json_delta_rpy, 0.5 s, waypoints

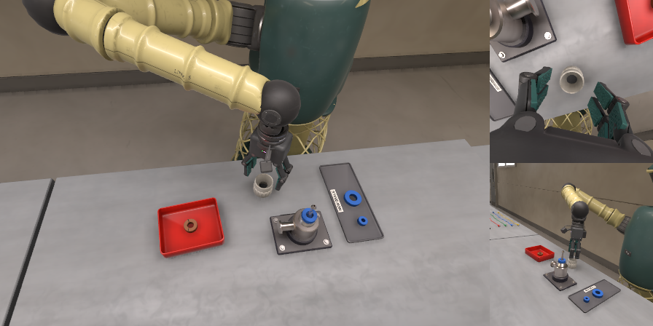R 550 -7 936, 1 1 -100, -23 -97 -1, 76. Base. Camera 931 20 1498, -57 -13 -81, -26 96 4

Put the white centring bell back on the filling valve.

{"arm": {"position": {"x": 0.3, "y": 0.3, "z": -30.9}}}
